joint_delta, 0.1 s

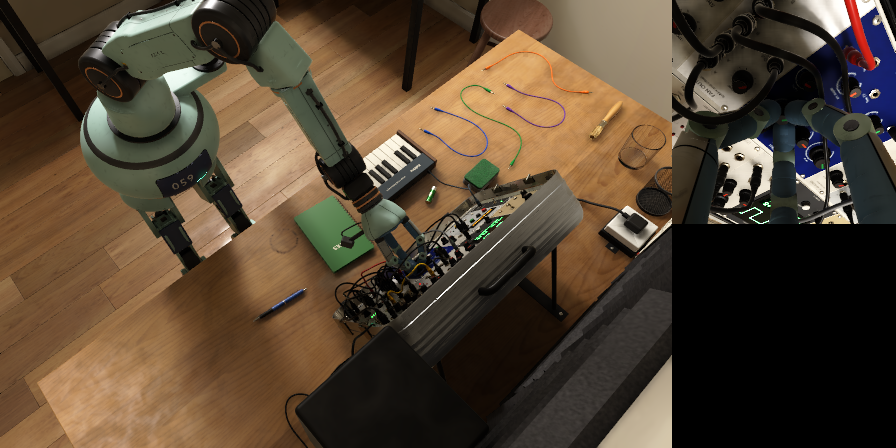R joints -25 45 106 35 -42 -130, 634 210 151, 86 1 -50, -19 93 -32, 5, tips 0 -11 147, 8 5 147, -9 5 147. Torso joints 292. Base. Camera 880 -187 1099, -39 31 -87, 66 75 -3

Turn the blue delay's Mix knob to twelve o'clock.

R500500499500500500495t500513492i484491489m517490489 B500500500
